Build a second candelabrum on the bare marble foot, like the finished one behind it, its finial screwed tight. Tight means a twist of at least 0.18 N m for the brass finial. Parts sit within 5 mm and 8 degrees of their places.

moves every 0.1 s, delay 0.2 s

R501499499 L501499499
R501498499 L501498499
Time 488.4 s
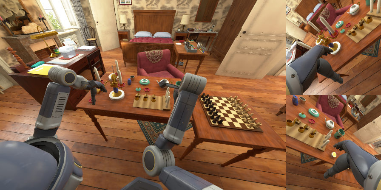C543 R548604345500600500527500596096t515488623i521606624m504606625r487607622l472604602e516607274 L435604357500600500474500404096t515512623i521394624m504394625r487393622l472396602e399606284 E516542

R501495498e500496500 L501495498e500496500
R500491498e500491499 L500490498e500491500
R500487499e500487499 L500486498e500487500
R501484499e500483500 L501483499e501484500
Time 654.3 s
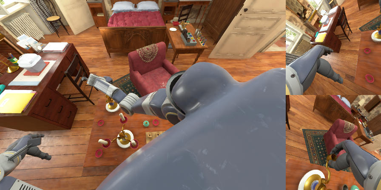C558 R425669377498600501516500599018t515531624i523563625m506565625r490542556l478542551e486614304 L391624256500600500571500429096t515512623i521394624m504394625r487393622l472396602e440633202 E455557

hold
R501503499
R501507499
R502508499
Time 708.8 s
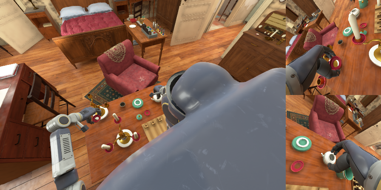C558 R530670354500600500475500597038t515520624i524574625m506573625r490540566l479539559e540631253 L421663309500600499460499408048t515486624i524423625m506423625r490458556l478458551e430629216 E455557

L513495541501503499500
L513499534501502499500
L511504526501502500500
L508508517501502500500t502482497r500499500
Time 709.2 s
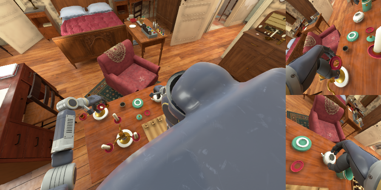C558 R530670354500600500475500597038t515520624i524574625m506573625r490540566l479539559e540631253 L426661328500600499456499410048t515486624i524423625m506423625r490458556l478458551e424621231 E455557

L504511509
L501510503
L501507499
hold
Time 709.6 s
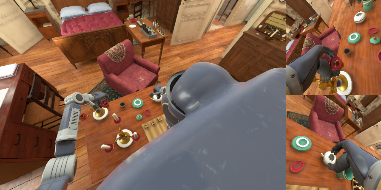C558 R530670354500600500475500597038t515520624i524574625m506573625r490540566l479539559e540631253 L428665333500600499454500411048t516486624i524423625m506423625r490457556l478458551e424619236 E455557

L500500498
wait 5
L500500499
L501501500
L501502501
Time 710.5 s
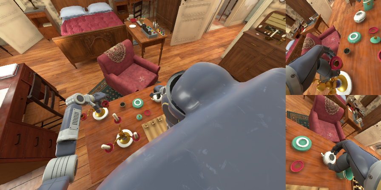C558 R530670354500600500475500597038t515520624i524574625m506573625r490540566l479539559e540631253 L428666333500600500454500411048t516486624i524423625m506423625r490457556l478458551e425619236 E455557

L501502501
L501502500
L501503499
L501504499
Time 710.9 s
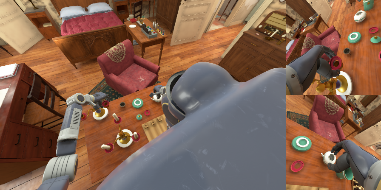C558 R530670354500600500475500597038t515520624i524574625m506573625r490540566l479539559e540631253 L428667334500600500454500411048t516486624i524423625m506423625r490457556l478458551e425619236 E455557

L500504498
L500504498
L500505499
L501505499
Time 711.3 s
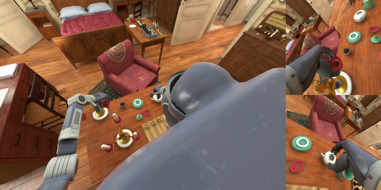C558 R530670354500600500475500597038t515520624i524574625m506573625r490540566l479539559e540631253 L428669334500600500454500411048t516486624i524423625m506423625r490457556l478458551e425619236 E455557

L501504499
L501504498
L501504498
L501504499
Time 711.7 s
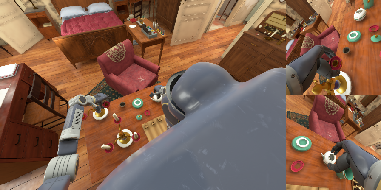C558 R530670354500600500475500597038t515520624i524574625m506573625r490540566l479539559e540631253 L428672334500600500454500411048t516486624i524423625m506423625r490457556l478458551e426619236 E455557

L501504499
L501504499
L501505499
hold
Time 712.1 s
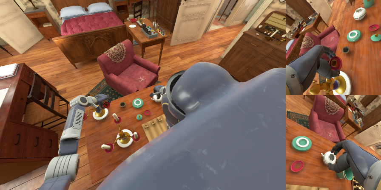C558 R530670354500600500475500597038t515520624i524574625m506573625r490540566l479539559e540631253 L428674334500600500454500411048t515487624i524423625m506423625r490457556l478458551e426619237 E455557

L501501498
hold
hold
L501500499t501486499i499507499m500506499
Lt500495500i500502500m500502500
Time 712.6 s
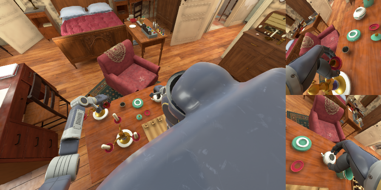C558 R530670354500600500475500597038t515520624i524574625m506573625r490540566l479539559e540631253 L428675334500600500454500411048t515487624i524423625m506424625r490457556l478458551e426619237 E455557

Lt500501500i500499500m500499500
Lt500502500i500498500m500498500
Lt500503500i500496500m500496500
L500499498t500503500i500495500m500496500
Lt500506500i500492500m500492500r500502503l500502504
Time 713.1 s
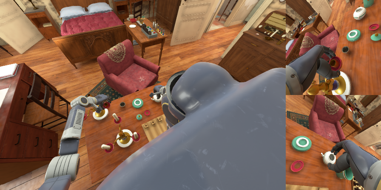C558 R530670354500600500475500597038t515520624i524574625m506573625r490540566l479539559e540631253 L429675334500600500454500411054t515490624i524421626m506421625r490457556l478458551e426619237 E455557

Lt500503500r500503504l500501503
L500499499t500501500r500502506l501502506
R499501498t500495500i500504500m500505500 L500498499l501500503
R496507495500501500500t500487500i500513500m500513500 L500492499l500500503
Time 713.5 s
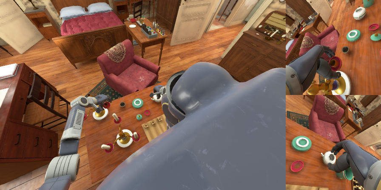C558 R530670354500600500475500597038t515520624i524574625m506573625r490540566l479539559e540631253 L428675334500600500454500411065t515494624i524413626m506414625r490460560l478460555e426619237 E455557

R493514491500502500500t500484500i500516500m500516500 L499485498r500500502l500500502
R489521486500503500500 L497479496500498500500r500500502
R485527483501504500500i500505500 L493476492500495500500r500500502
R482532480501504500500 L485477485500492500500r500500502l501500501
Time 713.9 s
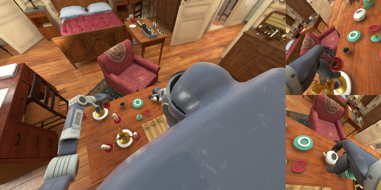C558 R527676351500600499477501597069t514505624i524589625m506589625r490540566l479539559e543629249 L428669334500600500455500411065t515494624i524413626m506413625r490460564l478460558e425619236 E455557

R481535478500505500500 L478481476500490500500
R480536477500505500500 L475485467500489500500
R480536478500505500500 L475488461500488500500l500501501
R483534481500504500500 L479490457500487500500
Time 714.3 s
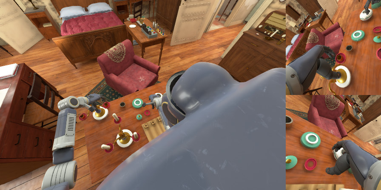C558 R519692342500600500485500599072t515503624i524590625m506590625r490540566l479539559e545626243 L419660324500600500469500405065t515494624i524413626m506413625r490460566l479460559e425624226 E455557

R487530485501504501500 L484492454500486500500
R491525489501503501500 L489494452499486500500
R494521493500502500500 L494495451499487500500
R497516496 L498495450499487501500
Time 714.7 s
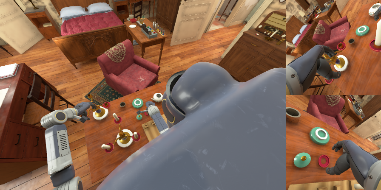C558 R512706335500600500490500600072t515503624i524590625m506590625r490540566l479539559e541625241 L412657305500600501489501401065t515494624i524413626m506413625r490460566l478461560e434631212 E455557

R500511498500501500500 L502496450499487500500
R501506499 L505496452499488500500
L506495454499488500500
L506495460499489500500
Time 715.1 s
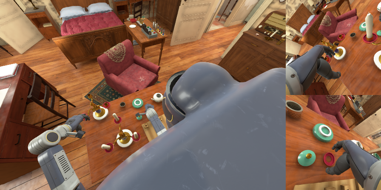C558 R511711334500600500492500600072t515503624i524590625m506590625r490540566l479539559e538626242 L411655283500600500509500400065t515494624i524413626m506413625r490460566l478461560e453635201 E455557

L504496467499492500500
L502497474500494500500
L500497481500495500500
L500498490
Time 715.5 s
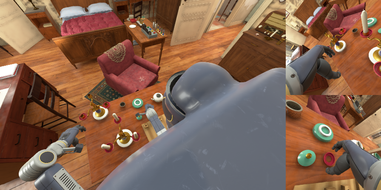C558 R511711335500600500492500600072t515503624i524590625m506590625r490540566l479539559e538626242 L413653268500600501523501403065t515494624i524413626m506413625r490460566l478461560e468634196 E455557

hold
hold
hold
hold
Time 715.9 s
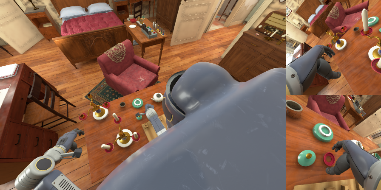C558 R511711335500600500492500600072t515503624i524590625m506590625r490540566l479539559e538626242 L413652266500600500525500403065t515494624i524413626m506413625r490460566l478461560e470633196 E455557

hold
R501500500
L500500499
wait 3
R501505500
R501510501
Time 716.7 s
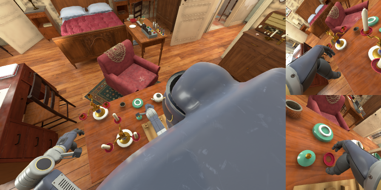C558 R511711335500600500492500600072t515503624i524590625m506590625r490540566l479539559e538626242 L413652266500600500525500403065t515494624i524413626m506413625r490460566l478461560e470633196 E455557

R501510501
R500509500t500506500i500496500m500496500
R500507499t500507500i500495500m500495500
R500505499i500495500m500495500
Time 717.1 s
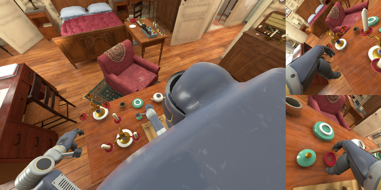C558 R512715335500600500492500600072t515504624i524590625m506590625r490540566l479539559e537627244 L413652266500600500525500403065t515494624i524413626m506413625r490460566l478461560e470633196 E455557

Ri500499500m500499500
Rt501508500i500496500m500496500r500500499l500500499
Rt500502500i500499500m500499500r499500500l500499500
Rt500507500i500495500m500496500r500500499l500500499
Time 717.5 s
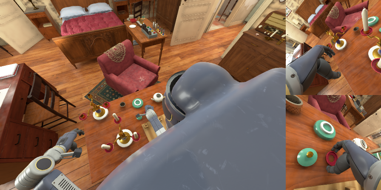C558 R511717335500600500492500600060t515510624i524585625m506585625r490540566l479539559e537628245 L413652266500600500525500403065t515494624i524413626m506413625r490460566l478461560e470633196 E455557

Rt500504500i500495500m500495500r500500501l500500501
Ri500495500
Rt500501500i500499500m500499500
Rt500508499i499497500m500498499r500501498l500500499
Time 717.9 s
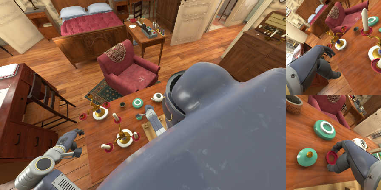C558 R511717335500600500492500600051t515515624i524581625m506581625r490540566l479539559e537628245 L413652266500600500525500403065t515494624i524413626m506413625r490460566l478461560e470633196 E455557

Rt501515498i499494500m500494499r500500497l501500497
Rt501518497i499492499m500492498r500500497
Rt501516498r500500497l501501497
Rt501517497i499490499m500490498r500500497
Rr500500497l500500498
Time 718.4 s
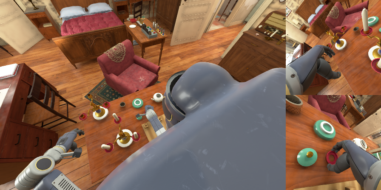C558 R511717335500600500492500600048t515517624i524580625m506581625r490540563l479539557e537628245 L413652266500600500525500403065t515494624i524413626m506413625r490460566l478461560e470633196 E455557

Rm500491499r500500497l500500498
hold
R501499500i500491499r500501497l500501498
R501493500
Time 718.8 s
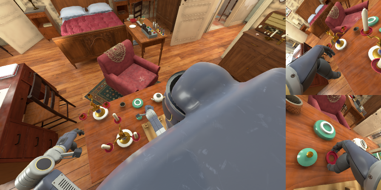C558 R511717335500600500492500600048t515517624i524579626m506581625r490540559l479540554e537628245 L413652266500600500525500403065t515494624i524413626m506413625r490460566l478461560e470633196 E455557

R500486500
R496479502500497500500r499501498l500501498
R491473505500494500500
R482469510500492500500
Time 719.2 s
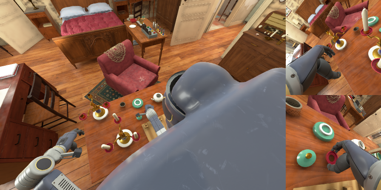C558 R511711336500600500490500600048t515517624i524579626m506581625r490541557l478541552e539627243 L413652266500600500525500403065t515494624i524413626m506413625r490460566l478461560e470633196 E455557

R474468515500491500500r500502499
R465470519500490500500
R460473520500489500500
R457475518500489500500
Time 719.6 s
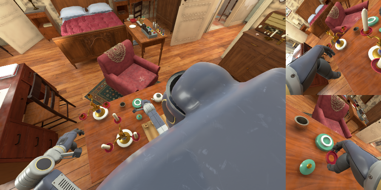C558 R499698342500600500477500597048t515517624i524579626m506581625r490543556l478542551e541629249 L413652266500600500525500403065t515494624i524413626m506413625r490460566l478461560e470633196 E455557

R455476516500489501500
R454478514500489501500
R453480513500489500500
R452480511500490500500
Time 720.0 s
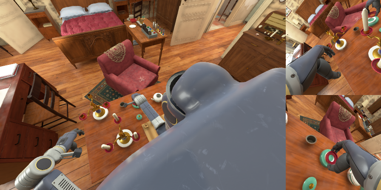C558 R479688350500600500460500592048t515517624i524579626m506581625r490543556l478542551e537634263 L413652266500600500525500403065t515494624i524413626m506413625r490460566l478461560e470633196 E455557

R452481509500490500500
R451482508500489501500
R451482506500489501500
R451482504500489500500
